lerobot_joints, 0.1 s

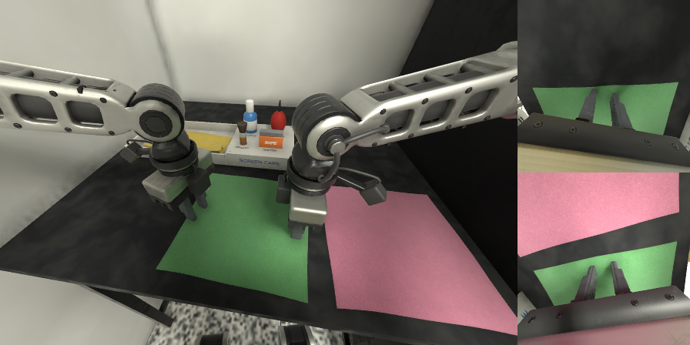R joints 111 36 -106 130 -79 77 15, 306 -98 813, 0 0 -100, -97 26 0, 26. L joints 114 34 -111 118 104 -74 137, 362 103 814, 0 0 -100, 86 -52 0, 25. Torso joints 243. Base. Head -5 42. Camera 123 -7 1123, 74 -7 -67, -9 -100 0
{"right_j1.pos": 111.0, "right_j2.pos": 35.6, "right_j3.pos": -105.6, "right_j4.pos": 129.6, "right_j5.pos": -78.6, "right_j6.pos": 77.0, "right_j7.pos": 15.3, "right_grip.pos": 24, "left_j1.pos": 113.9, "left_j2.pos": 33.9, "left_j3.pos": -111.4, "left_j4.pos": 118.1, "left_j5.pos": 104.4, "left_j6.pos": -74.3, "left_j7.pos": 137.3, "left_grip.pos": 23, "t1.pos": 242.9, "forward.pos": 0.0, "left.pos": 0.0, "turn_left.pos": 0.0, "pan.pos": -5.1, "tilt.pos": 42.1}

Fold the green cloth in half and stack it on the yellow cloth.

{"right_j1.pos": 110.7, "right_j2.pos": 35.6, "right_j3.pos": -105.9, "right_j4.pos": 129.4, "right_j5.pos": -79.0, "right_j6.pos": 76.8, "right_j7.pos": 15.2, "right_grip.pos": 15, "left_j1.pos": 113.7, "left_j2.pos": 33.8, "left_j3.pos": -111.6, "left_j4.pos": 117.9, "left_j5.pos": 104.1, "left_j6.pos": -74.2, "left_j7.pos": 137.3, "left_grip.pos": 13, "t1.pos": 242.4, "forward.pos": 0.2, "left.pos": 0.0, "turn_left.pos": 0.0, "pan.pos": -5.1, "tilt.pos": 42.1}
